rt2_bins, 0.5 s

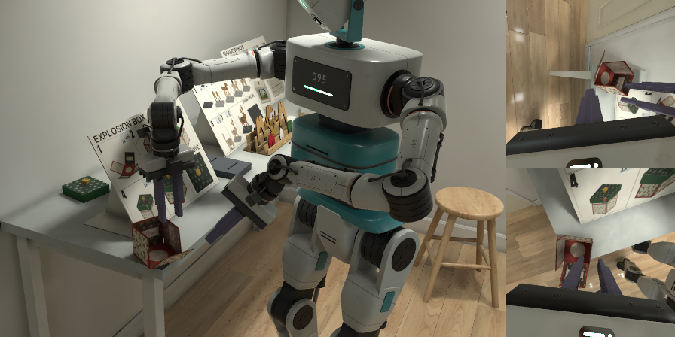R 504 -126 106, -4 0 -100, -100 1 4, 34. L 455 -16 76, 41 -50 -76, 48 -59 65, 0. Base. Camera 1179 1036 802, -58 -72 -39, -79 62 3

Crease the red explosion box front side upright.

0 127 128 107 127 126 128 186 128 128 128 128 128 128 255 128 128 128
